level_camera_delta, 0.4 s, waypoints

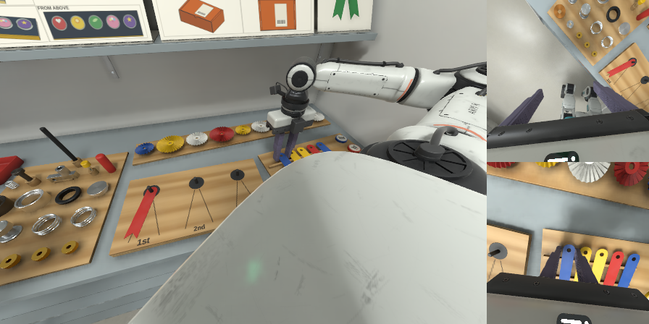R 133 387 407, 0 100 0, 93 0 36, 34. L -367 166 -43, 0 100 0, 35 0 94, 128. Base. Head -52 46. Camera 413, 0 72 70, 100 0 0

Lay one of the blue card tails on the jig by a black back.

R500500499500500500490 L500500500 B500500500 E500500
